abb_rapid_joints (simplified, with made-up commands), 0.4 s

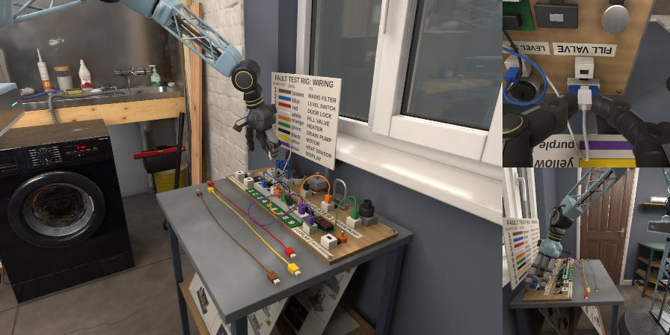R joints -44 68 -46 89 -101 -35 50, 863 199 109, 33 4 -94, -4 100 3, 9, tips 0 -19 175, 30 95 177, 0 13 178, -30 98 175. Torso joints 649. Base. Camera 354 -707 447, 40 84 -36, 90 -44 -2
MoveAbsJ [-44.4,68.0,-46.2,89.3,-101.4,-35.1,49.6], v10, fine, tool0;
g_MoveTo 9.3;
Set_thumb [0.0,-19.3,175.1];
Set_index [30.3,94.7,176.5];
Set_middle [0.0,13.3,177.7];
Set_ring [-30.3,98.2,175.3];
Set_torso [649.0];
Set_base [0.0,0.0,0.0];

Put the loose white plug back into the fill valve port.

MoveAbsJ [-43.1,70.0,-44.3,88.2,-98.8,-33.3,47.4], v80, fine, tool0;
g_MoveTo 0.0;
Set_thumb [0.0,1.5,166.0];
Set_index [30.3,94.4,176.7];
Set_middle [0.0,-17.7,160.7];
Set_ring [-30.3,98.3,175.2];
Set_base [0.1,0.0,0.0];
